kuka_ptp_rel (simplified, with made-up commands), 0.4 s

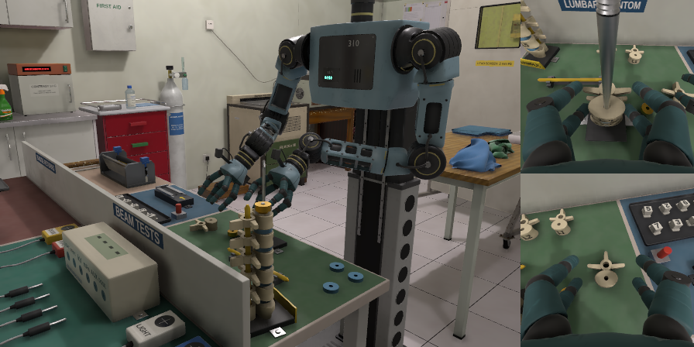R joints -12 33 -33 120 -20 -64 152, 434 -207 90, 71 -14 -69, -19 -98 0, 76, tips 19 -46 131, 19 46 131, -19 46 131, -19 -46 131. L joints -8 4 -56 105 -52 -68 153, 402 -16 117, 82 2 -57, 3 -100 0, 66, tips 19 41 131, 19 -41 131, -19 -33 132, -19 31 132. Torso joints 817. Base. Camera 1064 781 484, -61 -74 -26, -77 64 0

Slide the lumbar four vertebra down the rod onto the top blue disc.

R: GRIP(75.7)
L: GRIP(74.4)
L: SET_thumb({thumb_x 0.0, thumb_y 3.1, thumb_z 0.0})
L: SET_index({index_x 0.0, index_y -3.6, index_z 0.0})
L: SET_middle({middle_x 0.0, middle_y -16.6, middle_z -0.5})
L: SET_ring({ring_x 0.0, ring_y 17.9, ring_z -0.5})
